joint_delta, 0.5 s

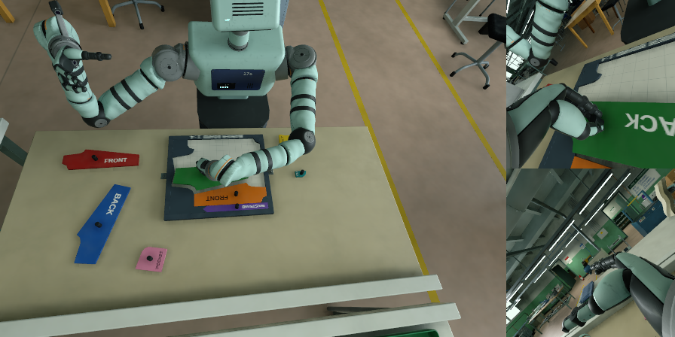R joints 41 58 61 128 -119 101 -108, 372 -350 1267, 39 91 10, 92 -40 3, 81, tips 13 -10 103, 18 89 104, 3 89 105. L joints 90 15 -58 73 -106 99 91, 434 -126 866, -5 3 -100, 67 74 -1, 6, tips 13 -28 104, 21 -45 106, 5 -47 105. Torso joints 155. Base. Camera 852 -103 1692, -46 15 -88, 12 99 11

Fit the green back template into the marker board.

L506482478456508514460494t501490497i498506498m500505498 B500500500
